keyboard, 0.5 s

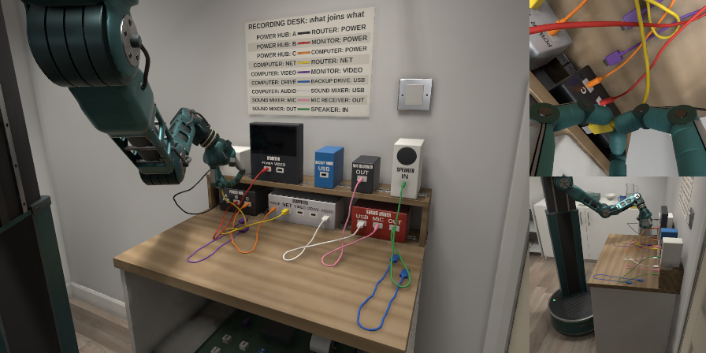R -127 308 1043, 14 96 26, -99 15 -1, 9, tips 0 -15 138, 5 3 131, -15 8 139. Base. Camera 430, -1 26 97, 100 2 0

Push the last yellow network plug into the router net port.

> a21 r40 w17 k2 j1 x9
